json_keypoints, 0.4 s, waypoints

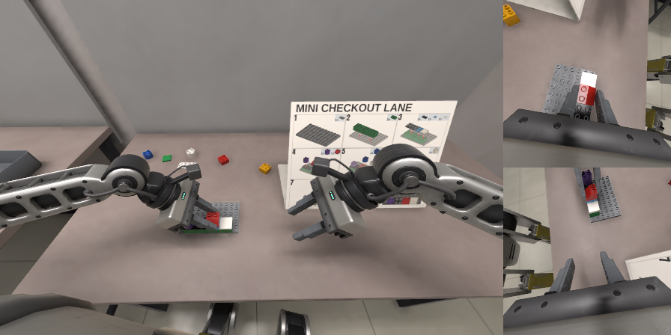R 307 -50 106, -12 58 -81, 98 21 0, 48. L 305 152 56, 12 -57 -81, -98 -20 0, 31. Base. Camera 119 15 457, 68 13 -72, 19 -98 0
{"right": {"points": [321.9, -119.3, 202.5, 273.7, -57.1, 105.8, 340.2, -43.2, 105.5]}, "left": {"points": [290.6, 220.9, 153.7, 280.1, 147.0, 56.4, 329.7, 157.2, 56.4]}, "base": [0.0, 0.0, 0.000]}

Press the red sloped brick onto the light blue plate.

{"right": {"points": [321.7, -119.2, 202.5, 273.4, -57.0, 105.8, 339.9, -43.0, 105.4]}, "left": {"points": [289.7, 221.2, 144.1, 284.0, 148.2, 46.8, 323.9, 156.5, 46.8]}}
